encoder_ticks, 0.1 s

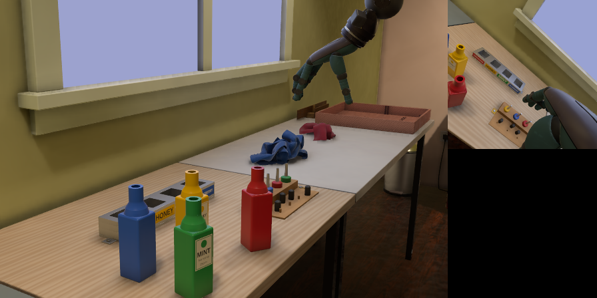R joints 62 15 54 124 -20 11 5, 477 -57 306, 0 0 -100, 100 0 0, 96, tips 15 -12 123, 21 106 124, 4 106 125, -13 107 122, -28 104 102. Torso joints 772. Base. Camera 175 1046 458, 43 -87 -24, -90 -45 1
2758,2214,2663,3459,1825,2179,2102,96,15,-12,123,21,106,124,4,106,125,-13,107,122,-28,104,102,772,0,0,2048

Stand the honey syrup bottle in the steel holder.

2763,2213,2666,3458,1827,2181,2100,96,15,-12,123,21,106,124,4,106,125,-13,107,122,-28,104,102,772,0,0,2048
